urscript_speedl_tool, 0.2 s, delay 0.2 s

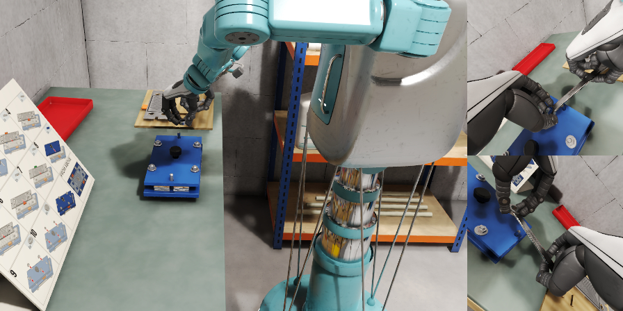R -81 540 1209, 0 100 0, -100 0 -10, 0, tips 17 40 106, 20 50 107, 7 45 63. L -108 512 1099, 8 98 20, 92 0 -38, 16, tips 15 -30 125, 23 -62 125, 7 -61 125. Base. Camera 635, 2 49 87, 100 -5 0

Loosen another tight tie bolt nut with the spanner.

speedl(in_tool([0.042, -0.095, 0.022, 0.01, 0.00, 0.65]), a=5) # right
rq_move(255) # right
set_thumb([0.000, 0.000, 0.000]) # right
set_index([0.000, 0.000, 0.000]) # right
set_middle([0.000, 0.000, 0.000]) # right
speedl(in_tool([-0.004, 0.034, 0.025, -0.15, 0.02, 0.63]), a=5) # left
rq_move(218) # left
set_thumb([0.000, 0.000, 0.000]) # left
set_index([0.000, 0.000, 0.000]) # left
set_middle([0.000, 0.000, 0.000]) # left
set_base([0.000, 0.000, 0.00])
